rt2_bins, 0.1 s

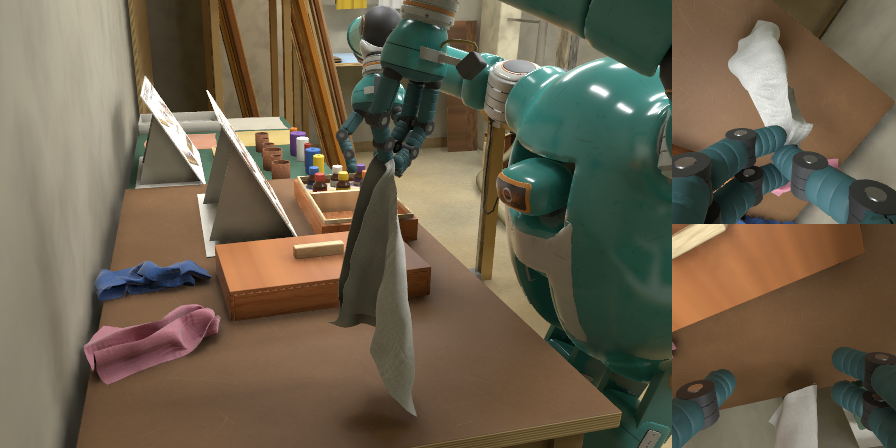R 380 -93 230, 17 43 -89, -94 35 -1, 59, tips 0 -39 146, 12 37 147, -12 37 147. L 464 191 323, 26 0 -97, 84 50 22, 0, tips 0 2 145, 12 -6 147, -12 -2 146. Base. Camera 716 874 502, -25 -90 -34, -96 27 0

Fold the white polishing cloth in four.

0 128 128 128 128 128 128 136 128 128 128 128 128 128 128 128 128 128 128 128 128 128 127 255 128 128 128 128 128 128 128 128 128 128 128 128
